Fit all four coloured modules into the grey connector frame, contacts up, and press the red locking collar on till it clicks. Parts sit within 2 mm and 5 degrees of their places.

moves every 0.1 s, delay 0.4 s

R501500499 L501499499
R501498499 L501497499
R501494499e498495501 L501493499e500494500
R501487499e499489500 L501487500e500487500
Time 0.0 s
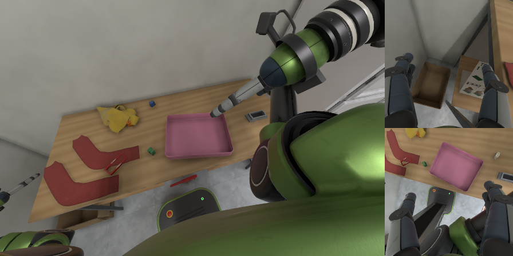C557 R526551303470591530580507559126t500425646i512574647m488574647e577565351 L297658279469561573589492545126t500575645i512426647m488426647e385636226

R502480499e499482500 L500479500e500479500
R502474499e499475500 L501473500e499474500
R502468499e498469501 L501467499e499472500
R501466499e498468501 L501465499e499471500
R501468499e498469501 L501467499e499471500
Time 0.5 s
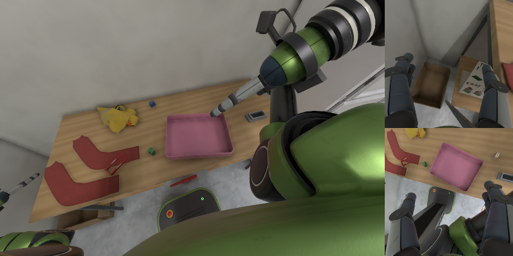C557 R526551303470591530580507559126t500425646i512574647m488574647e577564351 L297658278469561573589492545126t500575645i512426647m488426647e385636226

R501470499e498472501 L500469499e499471500
R501471499e498473501 L501471500e500472500
R501471499e498472501 L501470500e500472500
R501472499e498474501 L501472500e500472500
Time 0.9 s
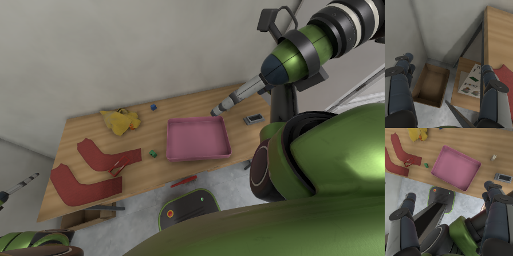C557 R526550303470591530580507559126t500425646i512574647m488574647e577562351 L297657279469561573589492545126t500575645i512426647m488426647e385635226

R501472499e499473500 L501471499e500472500
R502472499e499473500 L501471499e500472500
R502473499e499474500 L501472499e500472500
R502472499e498473501 L501471499e500472500
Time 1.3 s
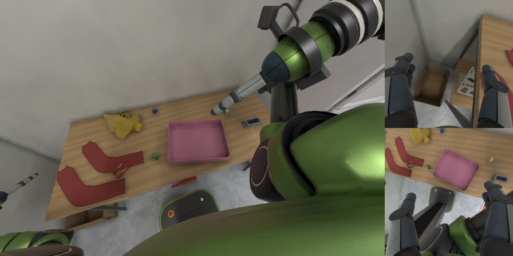C557 R526549303470591530580507559126t500425646i512574647m488574647e577562351 L297657279469561573589492545126t500575645i512426647m488426647e385635226

R501472499e498474501 L501472499e500472500
R501472499e498473501 L501471499e499472500
R501472499e498474501 L500472499e500472500
R501473499e498475501 L500472500e500472500
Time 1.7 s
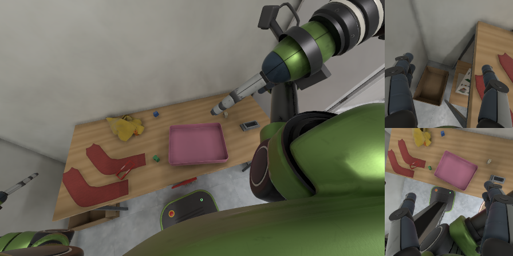C557 R526549303470591530580507559126t500425646i512574647m488574647e578562351 L297657279469561573589492545126t500575645i512426647m488426647e385635226

R501473499e498475501 L501472500e500472500
R501476499e498477501 L501475500e500472500
R502481499e498482500 L501480499e501475500
R502488499 L501487499e500482500
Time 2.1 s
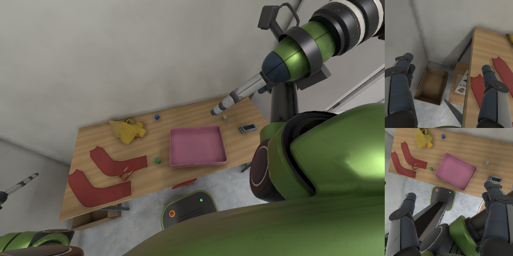C557 R526549303470591530580507559126t500425646i512574647m488574647e578562351 L297657278469561573589492545126t500575645i512426647m488426647e385635225

hold
hold
hold
R500499500500499501500t500501500i500499500m500499500
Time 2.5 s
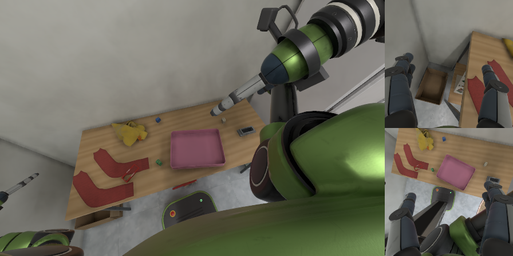C557 R526551303470591530580507559126t500425646i512574647m488574647e578564351 L297658279469561573589492545126t500575645i512426647m488426647e385636226

R495503506497497504500t500509500i500491500m500491500
R488509514494493507500t500512500i500488500m500488500
R476520527490488513500t500511500i500489500m500489500
R463531537486484518500t500510499i500490499m500490499
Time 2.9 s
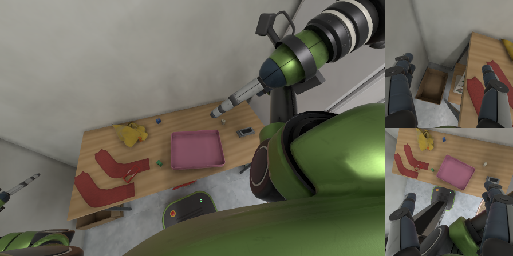C557 R526551303470591530580507559126t500425646i512573647m488573647e578565351 L297659278469561573589492545126t500575645i512426647m488426647e385636225

R453544542485484520500t500511500i500489500m500489500
R447553541486486519500t500511500i500489500m500489500
R445560535489490517500t500512500i500488500m500488500
R444564529492494514500t500511500i500489500m500489500
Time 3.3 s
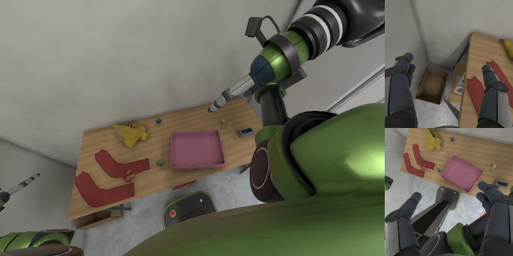C557 R519556310457588518572522566103t500439646i512559647m488559647e566586352 L297658279469561573589492545126t500575645i512426647m488426647e385636226

R445567524495498510500t500511500i500489500m500489500
R445569522499501507500t500511500i500488500m500488500
R446571520502504504500t500512500i500488500m500488500
R446571519505507502500t500501500i500499500m500499500
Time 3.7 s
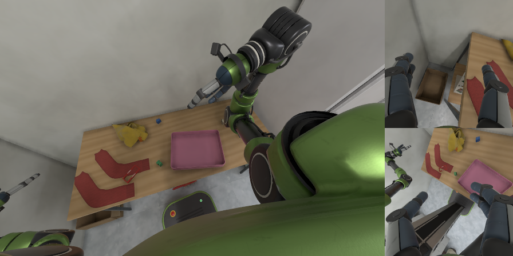C557 R502574322439579498556545570075t500453646i512546647m488546647e546623334 L297659278469561573589492545126t500575645i512426647m488426647e385636225

R446571518507509500500t500509498i500493499m500493499
R446570518510511499500t500504500i500496500m500496500
R446570519512512498500t500508499i500493499m500493499
R445569519513513497500t500518495i500485497m500485497
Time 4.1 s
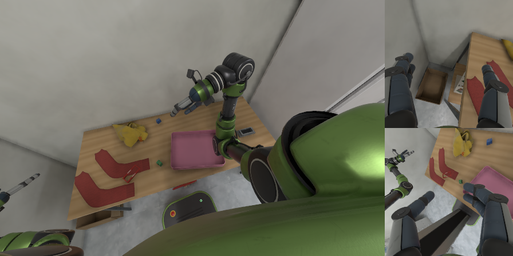C557 R484596330434575499554549569052t500465646i512534647m488534647e536642311 L297659278469561573589492545126t500575645i512426647m488426647e385636225

R444568520513514496500t500505499i500496499m500496499
R443568520513515496500t500496501i500502501m500502501
R443568520513516496500
R444568519513516496500
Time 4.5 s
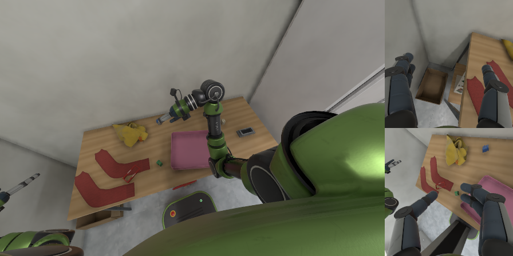C557 R466618336437576514563541566035t500474644i512527646m488527646e533651292 L297659279469561573589492545126t500575645i512426647m488426647e385637226

R445569518512515495500i500502500m500502500
R445570517510514494500
R446571517508514494500
R446571517506514493500
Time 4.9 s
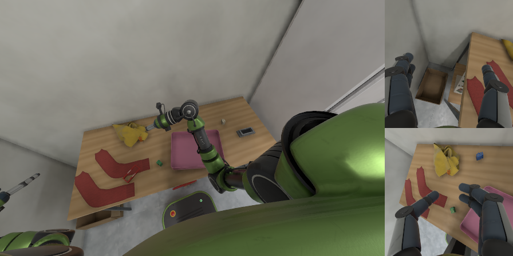C557 R447640343445577533575529559040t500471645i512528647m488528647e533654280 L298659279469561573589492545126t500575645i512426647m488426647e385637226

R446569517504513492500
R447565517502513490500
R451557517501511490500
R457547515500510491500
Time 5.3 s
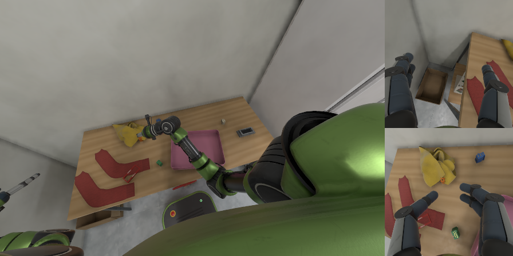C557 R430664349457577547585518549041t500470645i512529646m488529646e530654277 L298659279469561573589492545126t500575645i512426647m488426647e385637226

R468533512500508493500
R478520508500506495500
R488509505
hold
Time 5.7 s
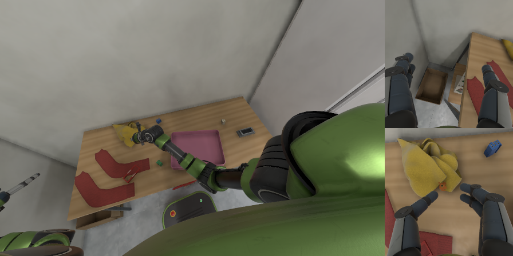C557 R415684355473581552592506538041t500470645i512529646m488529646e517649283 L298659279469561573589492545126t500575645i512426647m488426647e386637226

hold
hold
hold
hold
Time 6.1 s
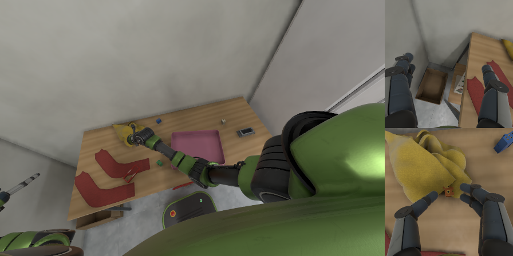C557 R409690357479582554594502533042t500470645i512529646m488529646e511646286 L298659279469561573589492545126t500575645i512426647m488426647e386637226

hold
R502498500
hold
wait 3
R500504502
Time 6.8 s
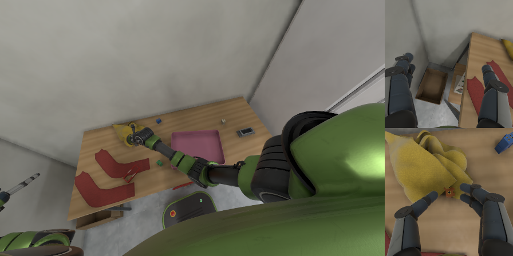C557 R409690357479582554594502533042t500470645i512529646m488529646e510646286 L298659279469561573589492545126t500575645i512426647m488426647e386637226

R499510504500500499500
R497516507500501499500
R496519508
R497516507501501499500
R499511506
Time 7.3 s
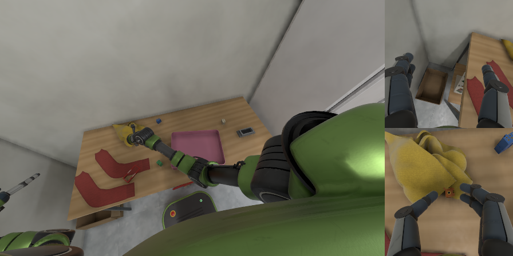C557 R409691358479582554594502533042t500470645i512529646m488529646e510646286 L298659279469561573589492545126t500575645i512426647m488426647e386637226

R500505503
R501502501
hold
hold
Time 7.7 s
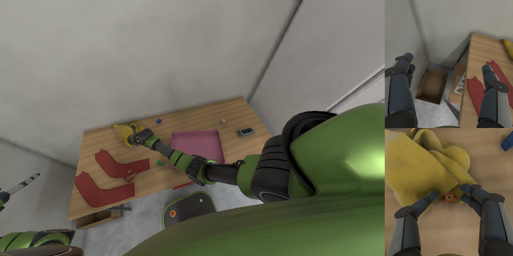C557 R408696360481582554595500532042t500470645i512529646m488529646e507644288 L298659279469561573589492545126t500575645i512426647m488426647e386637226

hold
hold
hold
R502499499
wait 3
R501500499t500503500i500496500m500496500
Rt500511500i500488500m500488500
Rt500511500
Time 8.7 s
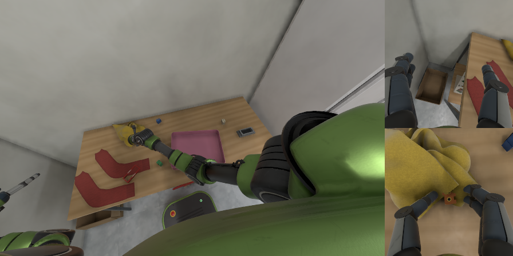C557 R408697360481582554595500532042t500470645i512529646m488529646e507644288 L298659279469561573589492545126t500575645i512426647m488426647e386637226

Rt500511500i500488500m500488500
Rt500502500i500498500m500498500
Rt500505498i500496498m500496498
Rt500511496i500493497m500493497
Rt500512495i500491497m500492497
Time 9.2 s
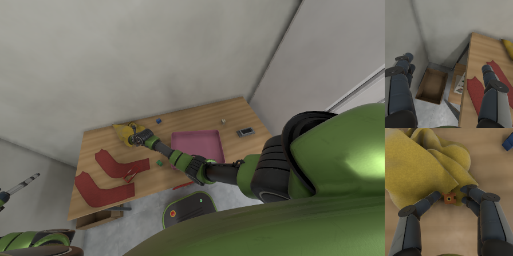C557 R408697360481582554595500532025t500478645i512520647m488520647e507644288 L298659279469561573589492545126t500575645i512426647m488426647e386637226

Rt500512495i500490497m500491497
Rm500490497
Rt500511496
hold
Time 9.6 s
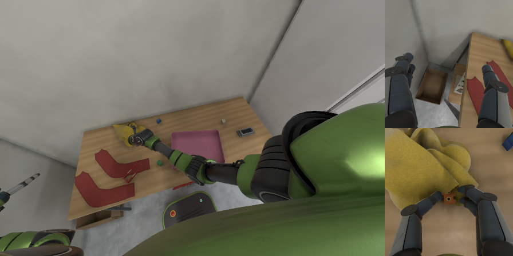C557 R408697360481582554595500532020t500481645i512518646m488518646e507644288 L298659279469561573589492545126t500575645i512426647m488426647e386637226

hold
R503496498
R506493497500500502500
R514488498501502508500
R523484501502505516500
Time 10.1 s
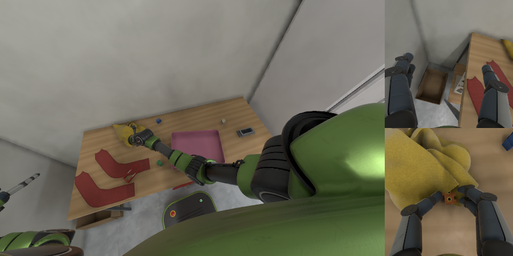C557 R408697360481582554595500532019t500482644i512518646m488518646e507644288 L298659279469561573589492545126t500575645i512426647m488426647e386637226

R537478506505512527500
R549473510508518535500
R562467510511524540500
R572462507513528542500
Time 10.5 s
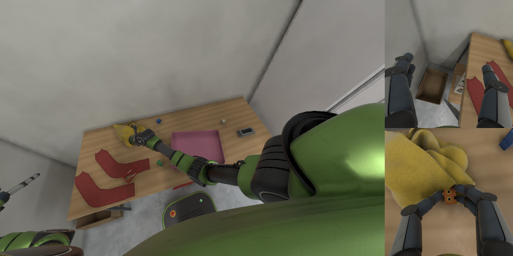C557 R411695360477580555595506531019t500482644i512518646m488518646e513647286 L298659279469561573589492545126t500575645i512426647m488426647e386637226

R580460502514530539500
R585460499515532535500
R589465498514534528500
R591471500512537522500
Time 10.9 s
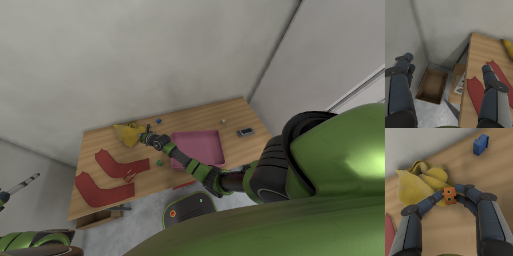C557 R427685363462561569590542512019t500482644i512518646m488518646e532655273 L298658279469561573589492545126t500575645i512426647m488426647e385637226

R594480503509540516500
R595487507505542511500
R595494509501543506500
R594498510497544504500
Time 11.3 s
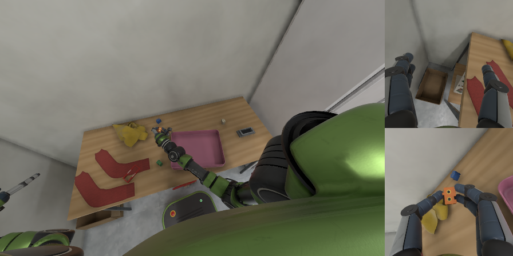C557 R453672363473538588571570492019t500482644i512518646m488518646e550656260 L297659279469561573589492545126t500575645i512426647m488426647e385636226

R593503511492545502500
R593506511489546501500
R592509510484547502500
R592511509481547503500
